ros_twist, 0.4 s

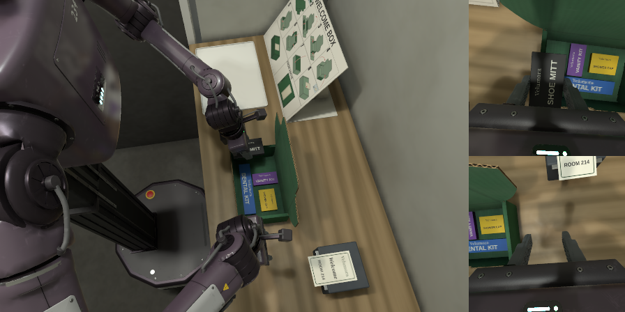R 394 -248 934, 34 0 -94, -3 -100 -1, 50. L 393 55 911, 30 0 -95, 0 -100 0, 54. Base. Camera 322 -374 1775, 3 42 -91, 99 -14 -3

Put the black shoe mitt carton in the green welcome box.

right_twist: {linear: {x: 0.000, y: -0.001, z: 0.000}, angular: {x: 0.00, y: 0.00, z: 0.00}}
right_gripper: {position: 0.050}
left_twist: {linear: {x: 0.041, y: -0.199, z: -0.014}, angular: {x: 0.00, y: 0.00, z: -0.07}}
left_gripper: {position: 0.046}
cmd_vel: {linear: {x: 0.000, y: 0.000}, angular: {z: 0.000}}
